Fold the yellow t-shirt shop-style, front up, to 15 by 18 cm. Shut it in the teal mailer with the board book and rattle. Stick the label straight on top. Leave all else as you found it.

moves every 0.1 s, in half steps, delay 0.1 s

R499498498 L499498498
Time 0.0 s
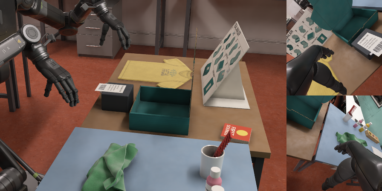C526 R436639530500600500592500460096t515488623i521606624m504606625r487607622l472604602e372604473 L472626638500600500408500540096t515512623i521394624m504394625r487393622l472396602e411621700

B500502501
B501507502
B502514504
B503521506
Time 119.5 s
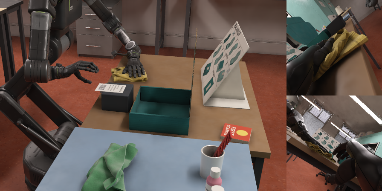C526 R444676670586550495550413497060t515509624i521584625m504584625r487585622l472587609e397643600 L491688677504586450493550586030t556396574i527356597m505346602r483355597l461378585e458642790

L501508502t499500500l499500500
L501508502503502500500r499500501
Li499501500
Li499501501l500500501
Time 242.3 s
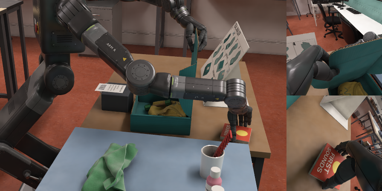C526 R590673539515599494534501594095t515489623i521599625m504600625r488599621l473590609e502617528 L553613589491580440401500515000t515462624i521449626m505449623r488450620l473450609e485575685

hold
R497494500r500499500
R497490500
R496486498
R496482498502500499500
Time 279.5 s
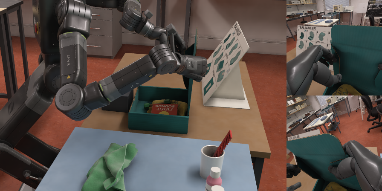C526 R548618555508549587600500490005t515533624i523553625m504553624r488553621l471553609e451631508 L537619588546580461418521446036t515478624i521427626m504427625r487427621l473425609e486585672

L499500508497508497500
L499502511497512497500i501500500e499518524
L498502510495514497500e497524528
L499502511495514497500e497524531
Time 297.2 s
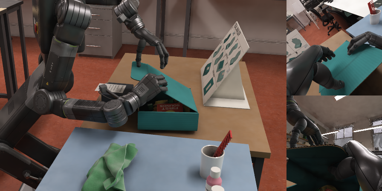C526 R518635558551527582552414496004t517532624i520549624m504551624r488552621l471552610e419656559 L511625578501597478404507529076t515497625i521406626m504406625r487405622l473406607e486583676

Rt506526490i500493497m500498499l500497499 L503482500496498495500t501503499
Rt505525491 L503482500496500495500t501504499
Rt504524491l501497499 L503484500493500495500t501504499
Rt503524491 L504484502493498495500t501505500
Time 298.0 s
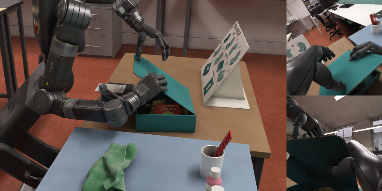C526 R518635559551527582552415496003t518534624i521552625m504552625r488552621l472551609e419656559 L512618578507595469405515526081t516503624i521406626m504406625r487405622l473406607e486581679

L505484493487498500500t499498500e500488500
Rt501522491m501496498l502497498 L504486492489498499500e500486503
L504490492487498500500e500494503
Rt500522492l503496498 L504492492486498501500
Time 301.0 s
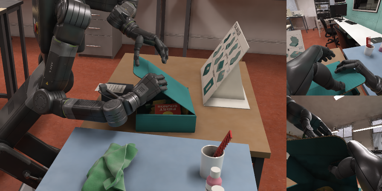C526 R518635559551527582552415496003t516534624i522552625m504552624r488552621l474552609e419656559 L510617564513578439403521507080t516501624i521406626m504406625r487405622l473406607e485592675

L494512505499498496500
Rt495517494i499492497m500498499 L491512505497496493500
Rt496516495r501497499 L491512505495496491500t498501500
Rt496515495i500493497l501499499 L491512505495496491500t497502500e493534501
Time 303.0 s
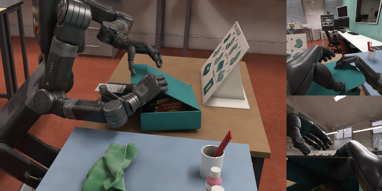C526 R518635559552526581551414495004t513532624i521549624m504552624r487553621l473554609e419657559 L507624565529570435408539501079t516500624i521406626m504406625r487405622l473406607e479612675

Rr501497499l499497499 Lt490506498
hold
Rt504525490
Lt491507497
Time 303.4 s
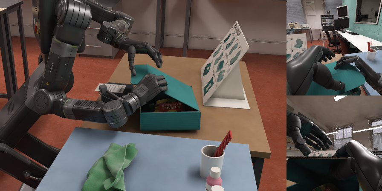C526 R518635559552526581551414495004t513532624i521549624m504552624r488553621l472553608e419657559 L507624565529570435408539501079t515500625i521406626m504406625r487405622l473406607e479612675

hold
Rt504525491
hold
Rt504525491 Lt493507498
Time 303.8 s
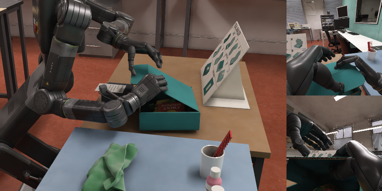C526 R518635559552527581551414496004t513532624i521549624m504552624r488552621l473553608e419657559 L507624565529570435408539501080t513501624i521406626m504406625r487405622l473406607e479612674

Rr500498499
Rt505525491 L503502503501500502500t494506499e495510497
L503500503503500503500t494505499e495510497
L503498503502502506500t495504499
L504496502503502507500t496503498
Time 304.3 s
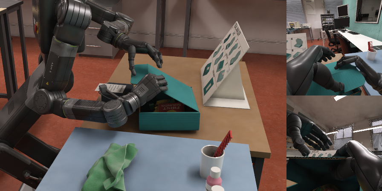C526 R518635559552527581551414496004t514532624i521550624m504552624r488552621l473553608e419656559 L507624565528571436407537501080t513501624i521406626m504406625r487405622l473406607e479613674

Rl499498500 L507494502503502507500
L506494501502500506500
Rl499498500 L505494503502500506500t497502499
Ri499491496 L505494503501502504500t498501500
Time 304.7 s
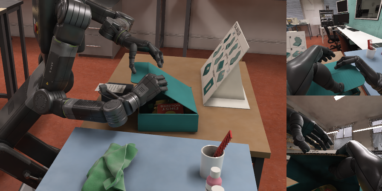C526 R518635559551527581552415496003t515533624i521550625m504552624r488552621l473552608e419656559 L507623565524573436405532502080t513501623i521406626m504406625r487405622l473406607e479612674

Rl499498500 L505494503501502504500
Rl500498500 L504496502
Lt499501500
Ri500490496l500497499
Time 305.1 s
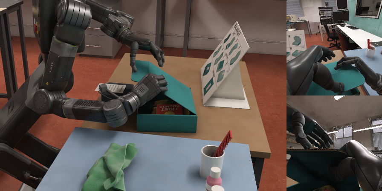C526 R518635559551527581552415496003t515533624i520551625m504552624r488552621l472551609e419656559 L508621565521574437404529503079t513500623i521406626m504406625r487405622l473406607e480611674

hold
Lt499501500
Rt502517494i500493497r500499500
Rt500505499i500498499m500499500r500499500l500499500 Lt499500500
Rt500499500i500501500m500501500r500501500l500501500 Lt499500500
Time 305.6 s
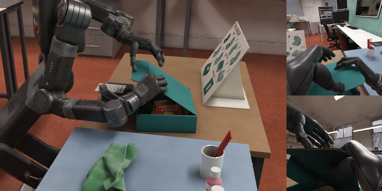C526 R518635559551527582552415496003t515533624i521551625m504552624r488552621l472550609e419656559 L508621565521575437404529503079t514500624i521406626m504406625r487405622l473406607e480611674

Rt500499500i499502500m500502500r500502500l500502500 Lt500499500
Rt500499499i500503500m500503500r500503500l500503500
Rt501499499i500503500m500503500r500504500l500503500
Rt501496499i500509500m500509500r500509500l500508500 Lt499500500
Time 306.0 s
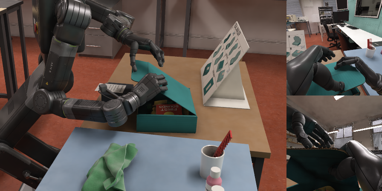C526 R518635559551527582552415496010t514529624i520553625m504554624r488554621l472553609e419656559 L508621565521575437404529503078t515499624i521406626m504406625r487405622l473406607e480611674

Rt501496500i500511501m500510501r500510501l500510500
Rr500508501l500511500
Rl500508500
Rr500502500l500505500 Lt499501501
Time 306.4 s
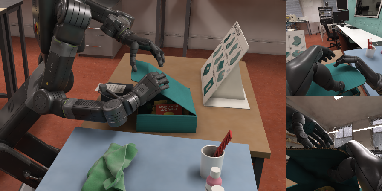C526 R518635559551527582552415496026t515523624i520564625m504564625r488564621l472564609e419656559 L508622565521575437404529503078t515499624i521406626m504406625r487405622l473406607e480611674

Rt501502500m500501500
R501498502t501503500
R502498499500498500500t500504500
R502498499501496502500t500505500
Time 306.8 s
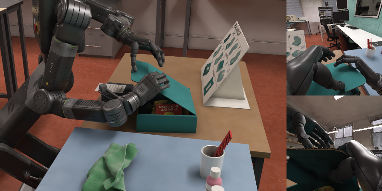C526 R518635558551527582552415496027t515523625i521564626m504565625r488565621l472567609e419656559 L508622565521575437404529503079t515500625i521406626m504406625r487405622l473406607e480611674

R502498496503494500500
R502498493503492500500t500505499
R502498490504490502500t500505499 Lt499502499
R502498490503488503500
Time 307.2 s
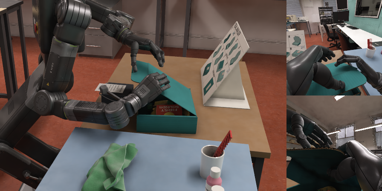C526 R518635557547526585553415497025t516525625i521564626m504565625r488565621l472567609e420656556 L508621565521575437404529503078t516499625i521406626m504406625r487405622l473406607e480611674

R501498492503488503500t499504499 Lt498503499
R501496492503488500500
R502498493504490502500
R502498493504490502500 Lt497503500
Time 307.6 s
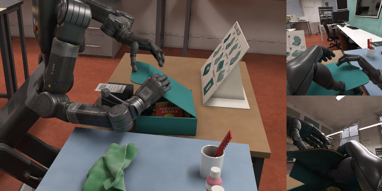C526 R518635555539524589554416499023t515526624i521564626m504565625r488565621l472567609e423656551 L508622565521575437404529503079t516500624i521406626m504406625r487405622l473406607e480611674

R501498492503490503500
R502498490501488502500 Lt497503499
R502498493503490500500 Lt497502499
R502498493503490500500
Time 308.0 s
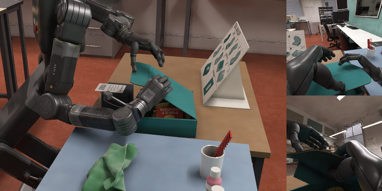C526 R518635553531522592555417502023t515527624i521564626m504565625r488565621l472567609e427655546 L508622565521575437404529503080t515501624i521406626m504406625r487405622l473406607e480611674

R502498496503492503500
R502496496501494502500t500502500
hold
R500498500 Lt497501500
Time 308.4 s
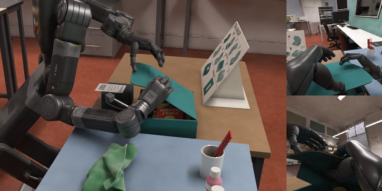C526 R518635552527521594556417503024t515526624i521564626m504565625r488565621l472567609e428655544 L508622565521575437404529503080t515501624i521406626m504406625r487405622l473406607e480611674

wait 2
Rt500504500i500499500m500499500
Rt500502500i500494500m500495500r500496500l500495500
hold
Ri500494500m500495500r500496500
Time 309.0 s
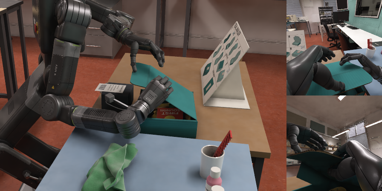C526 R517635552527521594556417503020t515526625i521560626m504561625r488562621l472564609e428655544 L508622565521575437404529503080t515501624i521406626m504406625r487405622l473406607e480611674

Ri500494500m500495500r500495500l500495500
Ri500494500m500495500
Ri500493500m500495500r500495500l500496500
Rm500495500r500495500l500495500
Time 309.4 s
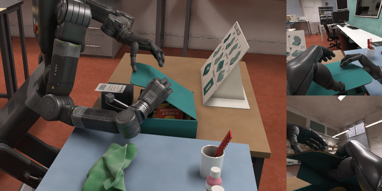C526 R517635552527521594556417503015t515526625i521554626m504556625r488558621l472559609e428655544 L508622565521575437404529503080t515501624i521406626m504406625r487405622l473406607e480611674

Rt501505499i500498499m500499500r500494500l500494500
Rt501512498i500496498m501499499r500492500l500492500
Rt502522494i500492496m501497498
Rt503530489i499488494m501494497 Lt498501500
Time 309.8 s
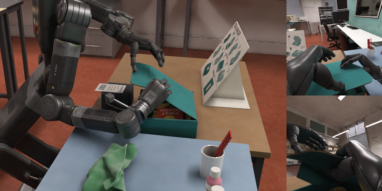C526 R517635552527521594556417503008t515528625i521549625m504553625r488551622l472552609e428655544 L508621565521575437404529503079t515500624i521406626m504406625r487405622l473406607e480611674

Rt503528489i499487494m500495497r501496498
Rt503527490i499485494m500495498r501495497l500499500
Rt503526490i499485493r501494497
Ri500484493m500496498r501495498 Lt497503499
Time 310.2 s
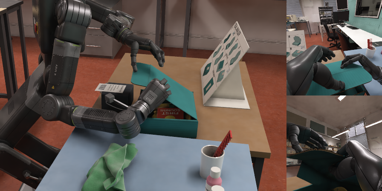C526 R517635552527521594555417502003t514532624i519549625m504550624r488550622l472550609e428655544 L508621565521575437404529503078t515499625i521406626m504406625r487405622l473406607e480611674

hold
Rt503527489i498485493
Lt497503499
Lt497504499
hold
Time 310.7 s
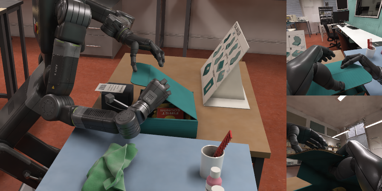C526 R518635552527521594555417502003t515532624i522549625m504550623r488549622l472549609e428655544 L508621565521575437404529503079t515500624i521406626m504406625r487405622l473406607e480611674

hold
hold
Lt497503499
R501498502
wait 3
L500496503
R503498503 L500494503t497502500
L501490502
R501498504t502527490i497484492m500497499l501499500 L503488503t498501500
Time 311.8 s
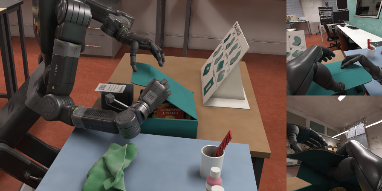C526 R518635552527521594555417502003t516532624i522549625m504550623r488549622l472549609e428655544 L508621565521575437404529503080t514501624i521406626m504406625r487405622l473406607e480611674

R499498506 L503488503
R502498509 L503490503
R503498513 L501490502t499501500
R501498517 L501492502t500501500
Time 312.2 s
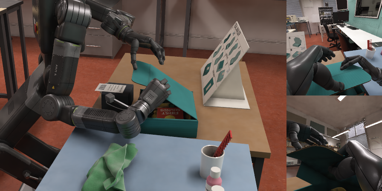C526 R518635553527521594555417502003t515532624i520549625m504550624r488549622l473549609e428655545 L508619565521575437404529503080t513501624i521406626m504406625r487405622l473406607e480610673

R501500517 Lt501500500
R501500517 L503498503
R503500516 Lt502500500
R501500514
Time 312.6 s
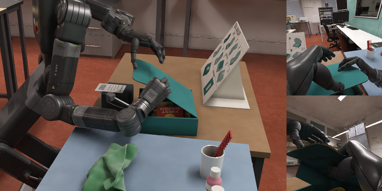C526 R518635555527521594555417502003t515532624i520549625m504550624r488550622l473549609e428656546 L508618565521575437404529503080t513501624i521406626m504406625r487405622l473406607e480609673

R502500512 Lt501500500
R500500510
hold
hold
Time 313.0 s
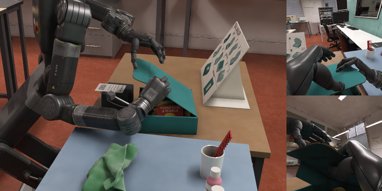C526 R518635557527521594555417502003t515532624i520549625m504550624r488550622l473549609e428656547 L509618565521575437404529503080t515501624i521406626m504406625r487405622l473406607e480609673

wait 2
Rt502525491m501496498r501494497l500498499
hold
L501498502
L503500500
L504504499
L505506496499498498500
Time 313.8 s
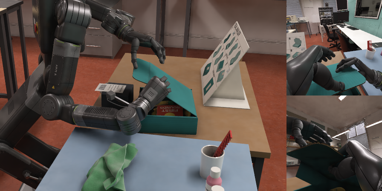C526 R518635558527521594555417502003t515532624i520549625m504550624r488549622l472549609e428656547 L509618564521575437404529503080t515501624i521406626m504406625r487405622l473406607e480609673

L505506496
L503508497
R503498503 L500510500497500497500
L497512503
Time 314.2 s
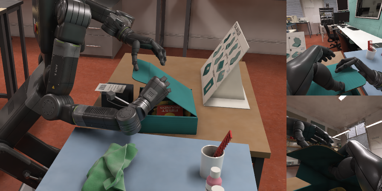C526 R518635558527521594555417502003t515532624i520549625m505550624r488549622l472548609e428656547 L509620563522574436405530502079t515501624i521406626m504406625r487405622l473406607e480610672

L495512504499500496500
L494512502501500494500
L494512502499500493500e500502500
L494512502t499502500e500502500
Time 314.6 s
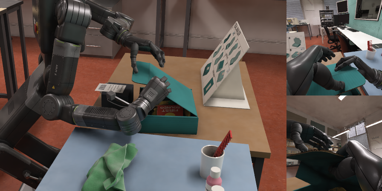C526 R518635558527521594555417502003t514531624i520548625m505550624r488549622l472548609e428656547 L508622563525573436406533502078t516499624i521406626m504406625r487405622l473406607e479612672

L494512502501500494500t498503500e494510499
L494514502501500494500t498504500e489522496
L494516502501500494500t497505500e486528496
Rt503527490m500498499r500495497l501499500 L497516503501500494500t497506500e485530497
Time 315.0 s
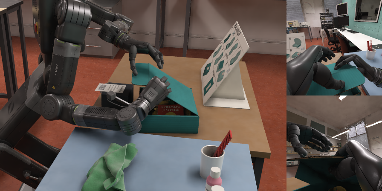C526 R518635558527521594555417502003t514531624i520548624m505549624r488549622l472549609e428656548 L507624563527572436407537502076t517497625i521406626m504406625r487405622l473406607e478614673

L497514503501500494500t496507499e485528497
L497516503501500494500t496508499e485530497
L497518503501500494500t495508498e483530498
L497518503499500493500t494508498e483528498
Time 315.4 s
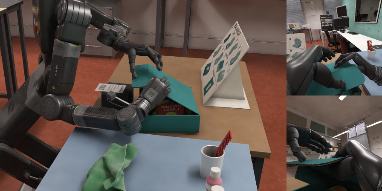C526 R518635558527521594555417502003t513530624i520547624m504549624r487549622l472549610e428656548 L507626563529571436408540502078t517499626i521406626m504406625r487405622l473406607e475620672

L500516503499500493500t494507498e483526498
L500514503499500493500t494506498e482526497
L503512503501500494500e482526497
Rt505528490i499486493l501498499 L503510503501500494500t495503498e482524497
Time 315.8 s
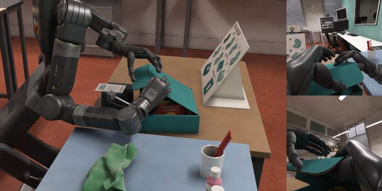C526 R518635558527521594555417502003t514531624i520547624m504549624r487549621l472549610e428656548 L507629563532569435410544502083t515504624i521406626m504406625r487405622l473406607e471626672

L503508503t495502499e487518497
L503506503t495501499
Lt495501500
Lt496500500
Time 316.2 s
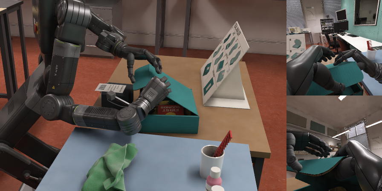C526 R518635558527521594555417502003t514531624i521547624m504549624r487549621l472549609e428656547 L507630563533569435410545502083t514504624i521406626m504406625r487405622l473406607e470628672

Lt496499500
hold
L504504505502498496500t496499500
L504504505502496496500t497498500
L505504506501494494500
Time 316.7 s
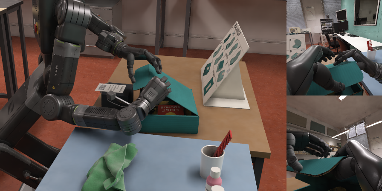C526 R518635558527521594555417502003t514531624i521547624m504549624r487549621l472549609e428656547 L507630563534569436411545501082t514503624i521406626m504406625r487405622l473406607e470629672

L506504508502494493500e485518491
L508502507501494492500t497497500e480522491
L509502508501492492500e481522489
R500498503 L509500508501490492500e487514490
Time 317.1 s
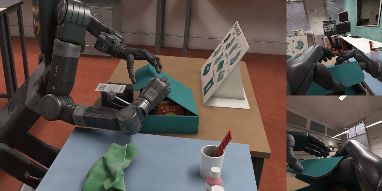C526 R518635558527521594555417502003t514531624i521548625m504550624r487549621l472549609e428656547 L507630564538568437412548499082t515503624i521406626m504406625r487405622l473406607e467631671

L512500508501490492500t496495501e492508491
Rt504526490i498484492 L511498507501492489500t496494501e491508492
L511500507501492489500e485514491
L511502507501492489500t496491501e488512492
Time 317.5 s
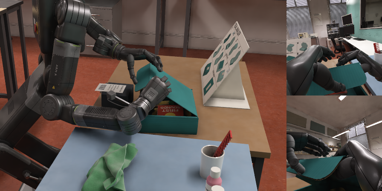C526 R518635558527521594555417502003t515532624i521549625m504550624r487549621l472548609e428656548 L508630564545566440415553494084t515505624i521406626m504406625r487405622l473406607e465634669

L511502507501494489500t496490501e493508495
L511502507501494492500t496489501e496504495
Ri498482491m500497498 L511502507501492492500t497488501e498502494
L512502506501492492500t497487501e503496495
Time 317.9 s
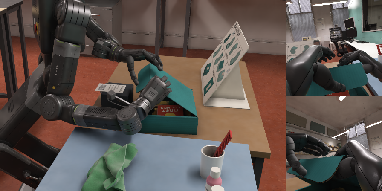C526 R518635558527520594555417502003t515532624i521549625m504550624r487549621l472548609e428656548 L509630565551563442419558491085t515506624i521406626m504406625r487405622l473406607e463636668

L512502506t497486502e509490498
Lt497485502e509490498
Lt498484502
Lt498483501
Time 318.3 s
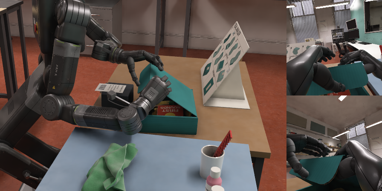C526 R519635558527520594555416502003t515532624i521550625m504550624r487549621l472548609e428656547 L510631565555562444421560489084t514505624i521406626m504406625r487405622l473406607e464635667

Lt498483501
L509498505500498497500t498482501
Rt502524491i498481490m500496498
Lt499482501
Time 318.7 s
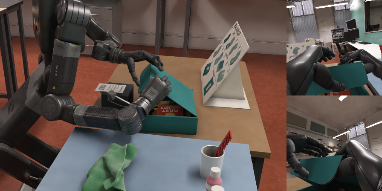C526 R519634558527520594555416502003t515533624i521550625m504551624r487549621l472548609e428656547 L510631565555562444421560489082t514503624i521406626m504406625r487405622l473406607e464635667

hold
L508498507t500481501
L506498508e492508499
L503500507498500501500e484514500
L503500507498502501500t500482500e486516501
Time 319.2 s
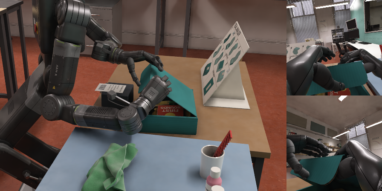C526 R519634558527520594555416502003t515533624i521550625m504550624r487549621l472548609e428656547 L510631565555562444421560489081t514502624i521406626m504406625r487405622l473406607e463635667

L506496508500502503500e491510502
L508494507500502503500
L509488505498504504500
Ri498479490l499499500 L509486505498504504500
